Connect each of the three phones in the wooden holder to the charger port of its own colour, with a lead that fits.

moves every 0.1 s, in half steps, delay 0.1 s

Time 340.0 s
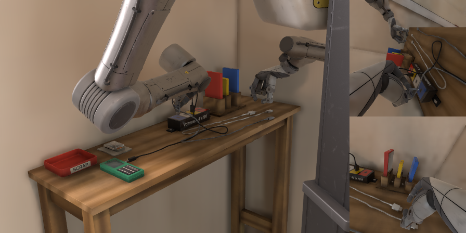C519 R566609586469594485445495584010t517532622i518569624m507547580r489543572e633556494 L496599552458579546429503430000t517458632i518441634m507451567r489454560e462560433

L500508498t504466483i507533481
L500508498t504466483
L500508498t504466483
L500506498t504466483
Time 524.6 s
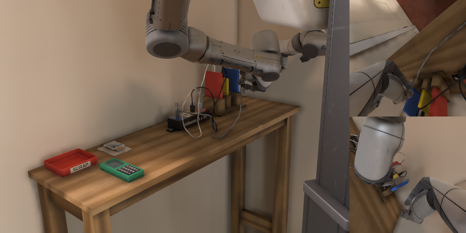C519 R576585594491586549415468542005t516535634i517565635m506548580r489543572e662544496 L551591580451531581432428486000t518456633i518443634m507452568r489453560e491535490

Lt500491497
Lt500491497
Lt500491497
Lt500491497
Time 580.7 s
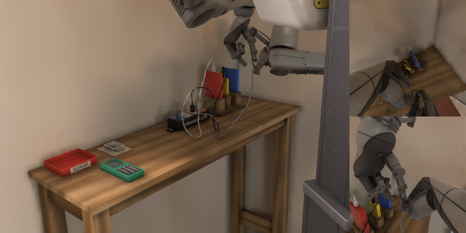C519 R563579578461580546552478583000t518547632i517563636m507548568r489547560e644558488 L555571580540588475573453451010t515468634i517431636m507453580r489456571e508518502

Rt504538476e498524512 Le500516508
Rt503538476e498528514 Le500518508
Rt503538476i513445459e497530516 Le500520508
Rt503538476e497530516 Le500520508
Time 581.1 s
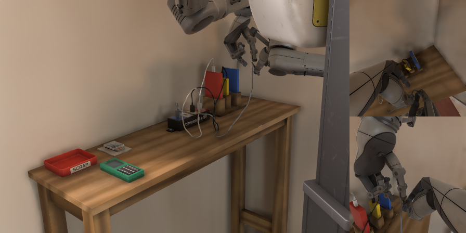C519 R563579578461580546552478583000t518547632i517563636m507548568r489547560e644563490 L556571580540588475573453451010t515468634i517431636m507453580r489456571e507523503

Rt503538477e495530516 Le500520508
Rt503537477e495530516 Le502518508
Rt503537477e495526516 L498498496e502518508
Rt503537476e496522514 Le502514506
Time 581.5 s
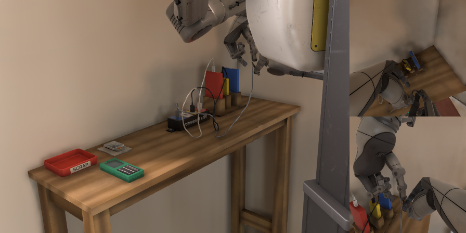C519 R563579578461580546552478583000t518547632i517563636m507548568r489547560e643570493 L555571580540588475573453451010t515468634i517431636m507453580r489456571e506528505

Rt503537476i513445458e496518512 Le504510506
R498498498t503537477e496514508 Le504506504
Rt502537477e496510506 L498500498
Rt502537477
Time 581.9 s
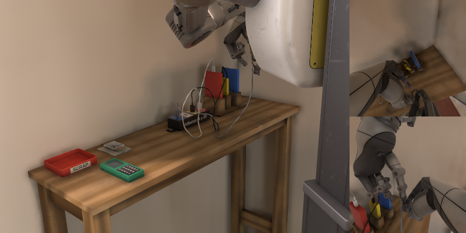C519 R563579578461580546552478583000t518547632i517563636m507548568r489547560e643575495 L555570580540588475573453451010t515468634i517431636m507453580r489456571e506531506

Rt502537477
Rt502537477
R498500496t502537477
Rt502537477
R498498500502502502500t502537477 L498496496502500502500
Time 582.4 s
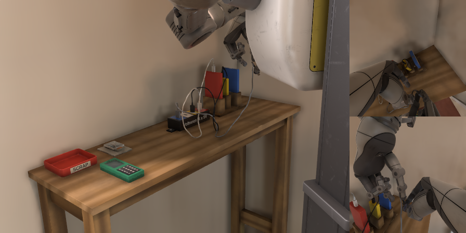C519 R563579578461580546552478583000t518547632i517563636m507548568r489547560e643575495 L555571580540588475573453451010t515468634i517431636m507453580r489456571e506531506

R494496508506506508500t502537477 L492488498506504508500e492482508
R489492516510512512500t502537477i513445457 L486480502508508514500e482468509
R487490524515516517500t502537477 L480472503511512520500e480460513
R483488527517518521500t501537477 L478470503515514526500e480456513
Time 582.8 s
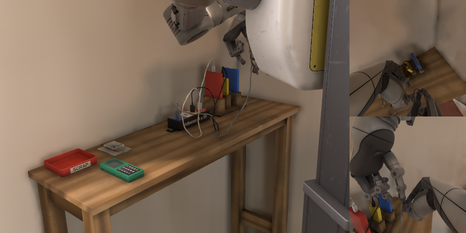C519 R562578580459576551557478579000t518547632i517563636m507548568r489547560e640576494 L554569581534591477574459447010t515468634i517431636m507453580r489456571e504528507

R485488528517520523500t501536478 L476466505517514529500e478452511
R483488527519520523500t501536478 L474470507517516529500e478450511
R479490531519520523500t501536478 L468478511517516529500e478454509
R475492537517518523500t501536478 L462488515515514528500e482462505
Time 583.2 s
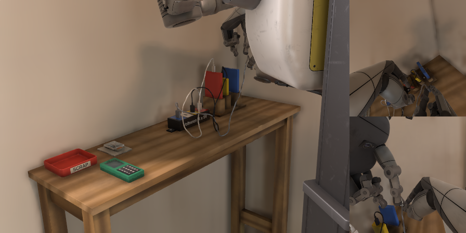C519 R558576587456561566571479567000t518547632i517563635m507548568r489547560e633578493 L548563583512598486574482435010t515468634i517431636m507453580r489456571e498519509

R467494543515516519500t501536478i513444457 L455500521515514528500e488480504
R461498545513514516500t501536478 L453508527517516529500e486492500
R458502547512512514500t506542471i512448464 L453510527517516527500
R461504543510510510500t506542471 L455508523515514524500
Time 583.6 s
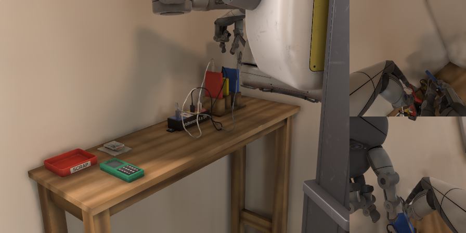C519 R551574597457546577582483555000t518547632i517563635m507548568r489547560e621577496 L538563588489599498567506426010t515468634i517431636m507453580r489456571e494513510

R469510533506506506500t506541472 L463508517513510520500
R479514523t506540472 L476506511510508514500
R490508510t506538474i513445463 L488502506506504508500
Rt505537474
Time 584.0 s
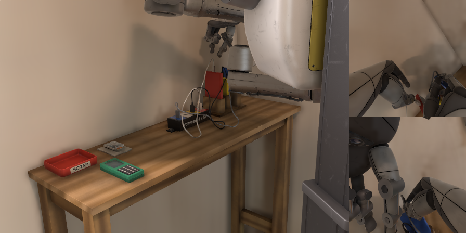C519 R544577606459541581585485551000t519551630i517566636m507548568r489547560e611573499 L529565593474596508559523422010t515468634i517431636m507453580r489456571e490513509

R500498496500500500500t505536474 L500498496500500500500
R500498498t505536474
Rt505536474
Rt505536474
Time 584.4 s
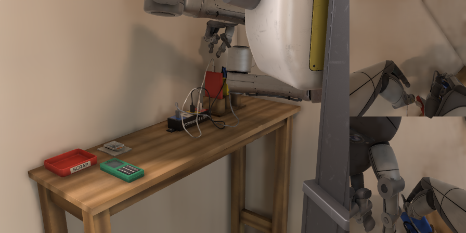C519 R544577606459540582585485550000t519552630i516567636m507548568r489547560e610573500 L529565594473596509558524422010t515468634i517431636m507453580r489456571e490513509

Rt505534476i513445465
Rt504532479i512447468
Rt503530481i511449470
Rt503529482i511450472
Rt503528483i510451473 L500498498
Rt503527483
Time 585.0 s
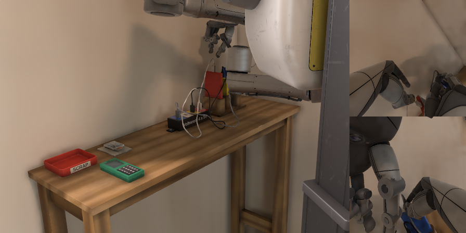C519 R544577606459541581585485551000t519552630i516567636m507548568r489547560e610573500 L529565594473596509558524422010t515468634i517431636m507453580r489456571e490514509

Rt503527483i510452474
Rt503527484
Rt503527484i510454475
Rt503527484
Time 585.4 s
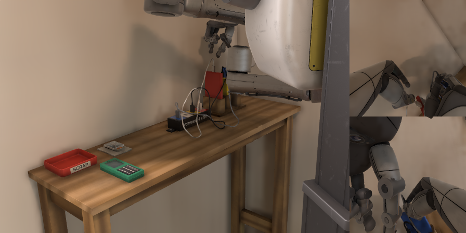C519 R544577606459541581585485551000t519550631i517566637m507548568r489547560e610573500 L529565594473596509558524422010t515468634i517431636m507453580r489456571e490514509

Rt503528484
Rt503525486i509457478
Rt502522489i508460481
Rt501519490i507463483
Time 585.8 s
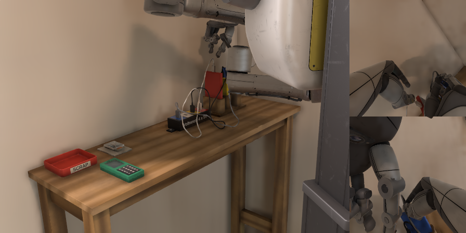C519 R544577606459541581585485551000t519550631i517565636m507548568r489547560e610573500 L529565594473596509558524422010t515468634i517431636m507453580r489456571e490514509

Rt502519491i507465485
Rt502520491i506468486
Rt502520491i506470486
Rt502521491i506471487
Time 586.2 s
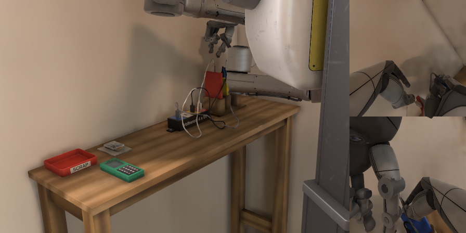C519 R544577606459541581585485551000t518545633i517561637m507548568r489547560e610573500 L529565594473596509558524422010t515468634i517431636m507453580r489456571e490514509

Rt502521491
Rt502520492i505472488
Rt502520492
Rt502520492i505473488
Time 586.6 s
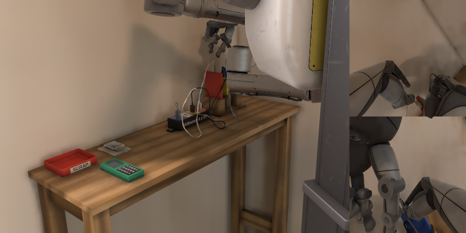C519 R544577606459541581585485551000t518544633i517560636m507548568r489547560e610573500 L529565594473596509558524422010t515468634i517431636m507453580r489456571e490514509

Rt502521491
Rt502522491
R502498498500500502500t503528487i506467483 L500498498500500502500
R504498498500496504500t504531485i507465481 L500494498498498508500
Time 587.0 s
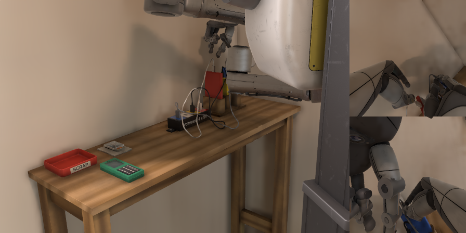C519 R544577606459541581585485551000t517543634i518560636m507548568r489547560e610573500 L529565594473596509558524422010t515468634i517431636m507453580r489456571e490514509

R506498498500492506500t504531485i507464481 L502490500494496512500
R508496500498490508500t504531485 L504486502491496516500
R508496500498490510500t504531485 L502486502493496518500
R506498498498490508500t504532485 L502490500493496516500
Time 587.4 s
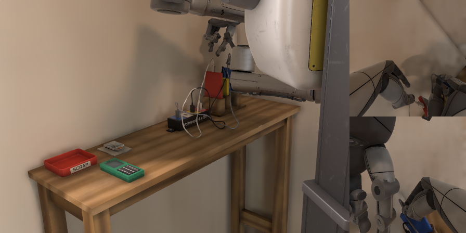C519 R545577606453539579583490555000t517543634i517559636m507548568r489547560e614574499 L529563594465594504558525422010t515468634i517431636m507453580r489456571e496512510

Rt504532485e516498507 L500492498496496512500
R500496498500498502500t504532485 L500494498
R498496498t504532485
Rt504532484
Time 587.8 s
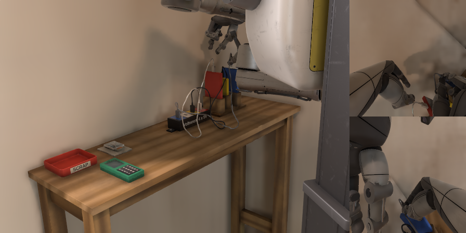C519 R545577606448538576581494558000t517543634i517560636m507548568r489547560e617574499 L529562594457590500557528423010t515468634i517431636m507453580r489456571e502511511

Rt504532484 L498498496
R500498498500498498500t504532484i508463480
R500502498500498496500t504532484
R500504498500498494500t504532484
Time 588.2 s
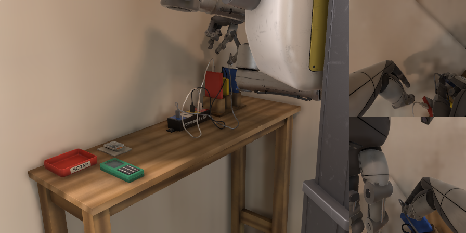C519 R545577606448539576580493559000t517543634i517560636m507548568r489547560e617574499 L529562594457590500557528423010t515468634i517431636m507453580r489456571e501511511

R500504498t504532484
R498502498t504532484
R498502498t504532484
R500502498t504532484
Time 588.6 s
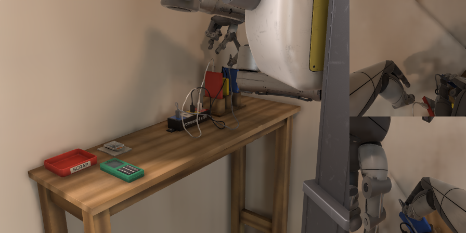C519 R545578606448540575580491560000t517543634i517560636m507548568r489547560e618574500 L529562594457590500557528423010t515468634i517431636m507453580r489456571e501511511

R500504498t504532484
Rt504532484
Rt504532484
Rt504532484
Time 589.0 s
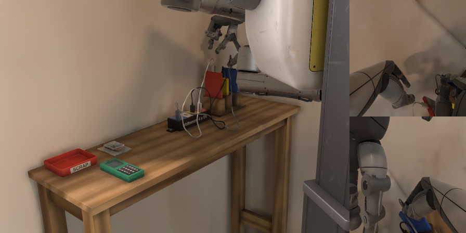C519 R545578606448540576580491560000t517544634i517560636m507548568r489547560e618574499 L529562594457590500557528423010t515468634i517431636m507453580r489456571e502511511

Rt504532484
Rt504532484
Rt504532484 L504498500500500496500t501497500i500503500
Rt504532484 L512498508504498486500t501493498i501507498m500500499
R502502500t504532484 L519498517509494474500t500499500i500501500m500501500e508500500
Rt504532484 L525498521509494470500t500496499i500504499e508500498
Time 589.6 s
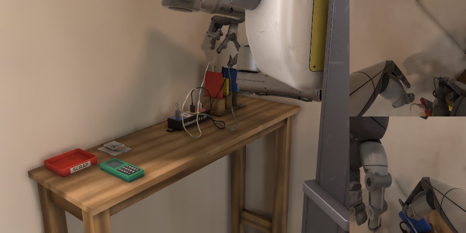C519 R545578606448540575580491560000t517544634i517560636m507548568r489547560e618574499 L531562596464593502560525424004t516464634i517435635m507453580r489456571e502511511

Rt504532484 L527498523511494468500t501488496i502512496m500500498r500500498e510504500
R500502498t504532484 L527502523511494468500t500501500i500499500m500499500r500501500
Rt504532484 L527504525509494470500t499504501r500500501
Rt504532484 L529508527509494474500r500500501
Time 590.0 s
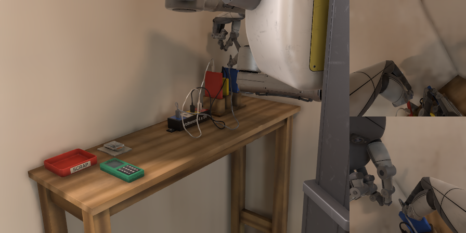C519 R545579606448540575580491560000t517544634i517560636m507548568r489547560e618574499 L538563602486599507569515429000t517460632i518439634m507453579r489457570e503512511

Rt504532484 L527516525509496480500i499497501
Rt504532484 L519528517506498486500m500501500
Rt504532484 L512536508504500492500
Rt504532484 L504534502502500496500
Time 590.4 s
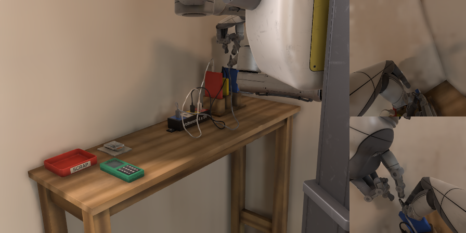C519 R545579606448540575580491560000t517544634i517560636m507548568r489547560e618574499 L544567607499599512572509431006t516465634i517434635m507453580r489456571e509515511

Rt504532484 L500526498
Rt504532484
Rt504532484
Rt504532484 L498498498
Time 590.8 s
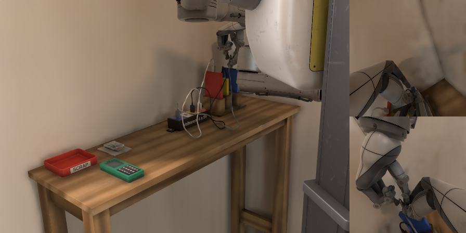C519 R545579606448540575580491560000t517544634i517560636m507548568r489547560e618574499 L544572608500599512572508431005t516465634i517434635m507453580r489456571e510518510

Rt504532484
Rt504532484
Rt504532484 L498498496500502500500
Rt504532484 L498498498500512500500
Rt504532484 L498500498500520500500t500498500i500502500
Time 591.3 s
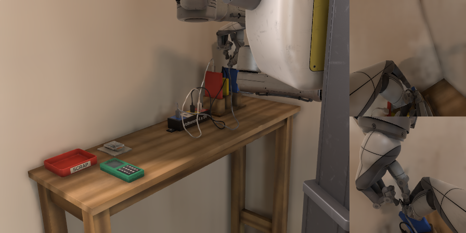C519 R545579606448540575580491560000t517544634i517560636m507548568r489547560e618574499 L544572608500599512571509430006t516465634i517434635m507453580r489456571e510518510

Rt504532484 L498502496500524500500t500496499i500504499m500500499
Rt504532484 L496500496500520500500t500500501i500500501m499500500e472496501
Rt504532484 L498498498t500499500i500501500m500499500
Rt504532484 Lt500495499i501505499m500500499r500500499
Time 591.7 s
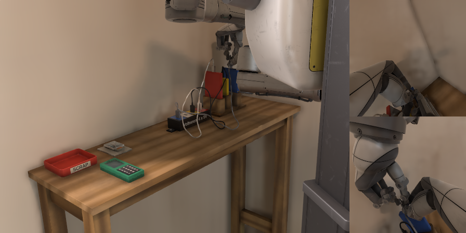C519 R545579606448540575580491560000t517544634i517560636m507548568r489547560e618574499 L544572608501599512560509420003t516464634i517435636m506453580r489456571e503518510

Rt504532484 Lt500499500i500500499m500500501r500501500
Rt504532484 Lt500498500i500502500m500500501r500500501
Rt504532484 Lt500498501i500502501m500500501r500500501
Rt504532484 Li500502501
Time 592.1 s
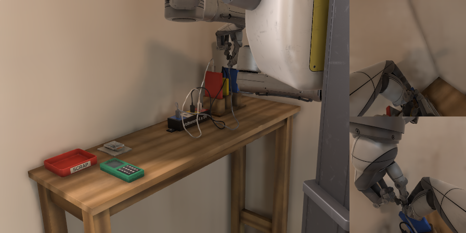C519 R545579606448540575580491560000t517544634i517560636m507548568r489547560e618574499 L544572608501599512560509420000t517461634i517438635m507453580r489457571e502518510

Rt504532484 Lt501496500i501504500
Rt504532484 Lt500499500i501505500
Rt504532484 Lt501496499i501504499r500500499
Rt504532484 Lt501490497i501509497m500500497r500500497
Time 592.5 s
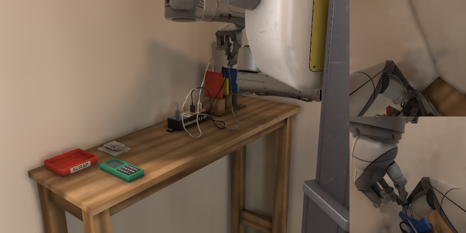C519 R545579606448540575580491560000t517544634i517560636m507548568r489547560e618574499 L544572608501599512560509420000t517460635i518441636m507453580r489457572e502518510

Rt504532484 Lt502484495i502514494
Rt504532484 Lt502484495m500500496r500500497
Rt504532484 Lt501485495m500500497r500500497
Rt504532484 Lt501486495m500500497r500500497
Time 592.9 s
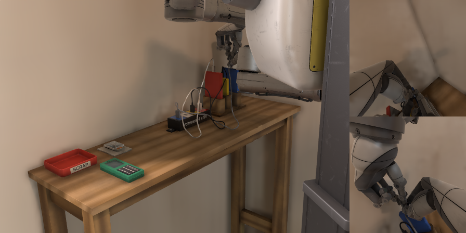C519 R545579606448540575580491560000t517544634i517560636m507548568r489547560e618574499 L544573608501599512560509420000t517458635i518442636m507453577r489457568e503518510

Rt504532484 Lt501486495m500500497r500500497
Rt504532484 Lt501486495m500500497r500499497
Rt504532484 Lt501486495m500500497r500499497
R500504498t504532484 L500500498t501486495m500500497r500499497
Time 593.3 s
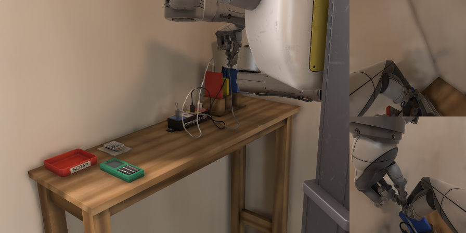C519 R545579606448540575580491560000t517544634i517560636m507548568r489547560e618574499 L544573608501599512560509420000t517458634i518442636m507453573r489456564e502518510

Rt504532484 L500502498t501486495m500500497r500499497
Rt504531484 L500504498t501486495m500500497
Rt504531484 L500506498t501486495m500499497r500499498
R500504498t504531484 L500506498t501486495r500498499
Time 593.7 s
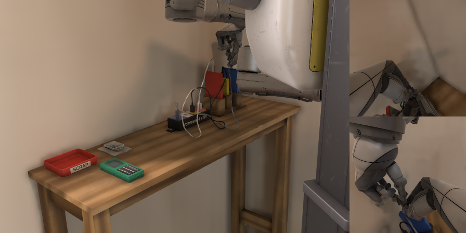C519 R545579606448540576580491560000t517544634i517560636m507548568r489547560e618574499 L544573608501599512560509420000t517458634i518442636m507452569r489455561e503518510

R500506498t504531485 L500508498t501486495
Rt504531485 Lt501486495
Rt504531485 L500510498t501486495
Rt504531485 Lt501486495
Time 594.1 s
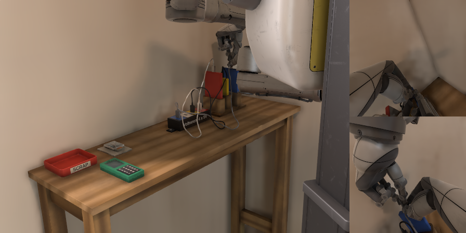C519 R545579606448539576580491560000t518544634i517560637m507548568r489547560e617574499 L544573608501599512560509420000t517458634i518442636m507452568r489453560e503518510

Rt504531485 L498508498t501486495
Rt504531485 Lt501486495
Rt504531485 Lt501486495
R502504498t504531484 Lt501486495
Rt504531484 L498510498t501486495
R502506498t504531485 Lt501486495
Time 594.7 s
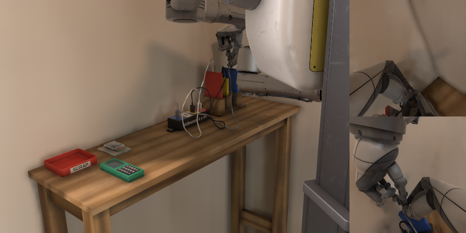C519 R545579606448540576580491560000t517544634i517560637m507548568r489547560e617574499 L544573608502599512560509420000t517458634i518442636m507452568r489453560e503518510

Rt504531485 L498512498t501486495
R500508498t504531485 L498514498t501486495
Rt504531485 L498514498t501486495
R502508500t504531485 L498514500t501486496
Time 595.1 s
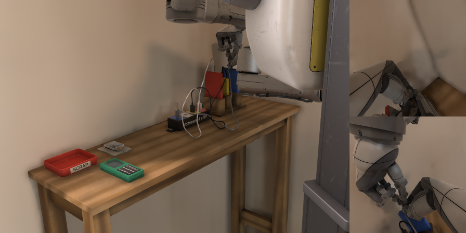C519 R545579606448539576580491560000t518544634i517560637m507548568r489547560e617574499 L544574608502599512559509420000t517458634i518442636m507452568r489453560e503519510

R502508500t504531485 L498516500t501486496
Rt504531484 Lt501486495
Rt504531484 L498512498t501486495
Rt504531484 Lt501486495
Rt504531485 Lt501486495
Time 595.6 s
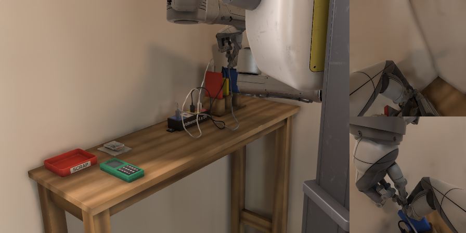C519 R545580606448540576580491560000t517544634i517560637m507548568r489547560e617574499 L544574608502599512560509420000t517458634i518442636m507452568r489453560e504519510

Rt504531485 Lt501486495
Rt504531485 L498510498t501486495
R500500498t504531484 L500504498t501486495
R500498498t503529486i507465482r500499501 L500500498t501487496i502513496r500501500
Rt501517492i504478490m500499504r500498504 L500500498t500494498i501506498m500501503r500502504
Rt499499499i501497497m500499505r500497507 Lt499503499i499496499m500500506r500503508
Rt499491501i499507499m499499510r500499506 Lt499507500i499492500m500501512r500500508
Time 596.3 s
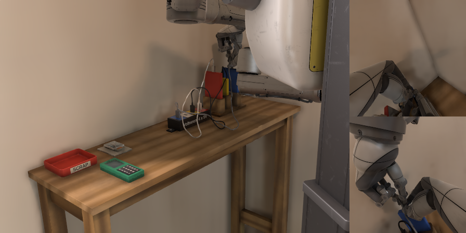C519 R545580607448540575580491560000t517543633i518560637m507548570r489545563e617574499 L544574608502599512560509420000t517458634i518442636m507452569r489455562e504519510

Rt498490501i498507499m499501508r500499506 Lt499508500i499491500m500501509r500501506
Rt498490501i498508499m500500502r500499505 L498498496t499507500r500501504
Rt499496500i499503500m500500502 Lt500503500i500498500
Rt500499500m500500502 Lt500500501
